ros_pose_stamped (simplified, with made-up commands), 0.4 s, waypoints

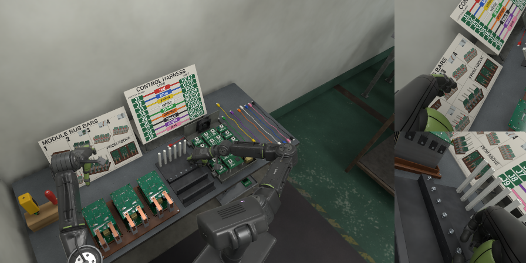R 460 -381 29, 16 9 -98, 86 48 18, 9, tips 18 30 106, 18 64 108, 6 43 74, -10 40 66, -21 39 59. L 618 74 381, -1 0 -100, -70 71 0, 96, tips 15 22 118, 21 -115 119, 4 -115 120, -13 -116 116, -28 -113 96. Base. Camera -29 294 1339, 37 -51 -78, -77 -64 5
right_pose: {position: {x: 0.4597, y: -0.3811, z: 0.0292}, orientation: {x: 0.502, y: 0.860, z: 0.079, w: 0.047}}
right_gripper: {position: 0.0086}
right_thumb: {thumb_x: 0.0176, thumb_y: 0.0301, thumb_z: 0.1061}
right_index: {index_x: 0.0176, index_y: 0.0643, index_z: 0.1076}
right_middle: {middle_x: 0.0058, middle_y: 0.0432, middle_z: 0.0739}
right_ring: {ring_x: -0.0097, ring_y: 0.0402, ring_z: 0.0660}
right_little: {little_x: -0.0214, little_y: 0.0389, little_z: 0.0594}
left_pose: {position: {x: 0.6179, y: 0.0741, z: 0.3807}, orientation: {x: 0.378, y: -0.926, z: -0.001, w: 0.003}}
left_gripper: {position: 0.0960}
left_thumb: {thumb_x: 0.0149, thumb_y: 0.0217, thumb_z: 0.1182}
left_index: {index_x: 0.0205, index_y: -0.1147, index_z: 0.1188}
left_middle: {middle_x: 0.0038, middle_y: -0.1154, middle_z: 0.1199}
left_ring: {ring_x: -0.0126, ring_y: -0.1160, ring_z: 0.1165}
left_little: {little_x: -0.0281, little_y: -0.1128, little_z: 0.0961}
base: {forward: 0.0000, left: 0.0000, turn_left: 0.000}

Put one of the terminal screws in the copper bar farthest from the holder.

right_pose: {position: {x: 0.4601, y: -0.3812, z: 0.0291}, orientation: {x: 0.501, y: 0.860, z: 0.079, w: 0.047}}
right_gripper: {position: 0.0000}
right_thumb: {thumb_x: 0.0176, thumb_y: 0.0351, thumb_z: 0.1061}
right_index: {index_x: 0.0184, index_y: 0.0556, index_z: 0.1077}
right_middle: {middle_x: 0.0057, middle_y: 0.0433, middle_z: 0.0741}
right_ring: {ring_x: -0.0097, ring_y: 0.0402, ring_z: 0.0661}
right_little: {little_x: -0.0210, little_y: 0.0390, little_z: 0.0588}
left_pose: {position: {x: 0.6181, y: 0.0740, z: 0.3805}, orientation: {x: 0.378, y: -0.926, z: -0.001, w: 0.003}}
left_thumb: {thumb_x: 0.0148, thumb_y: 0.0216, thumb_z: 0.1182}
left_middle: {middle_x: 0.0038, middle_y: -0.1151, middle_z: 0.1205}
left_ring: {ring_x: -0.0126, ring_y: -0.1162, ring_z: 0.1164}
left_little: {little_x: -0.0281, little_y: -0.1130, little_z: 0.0964}
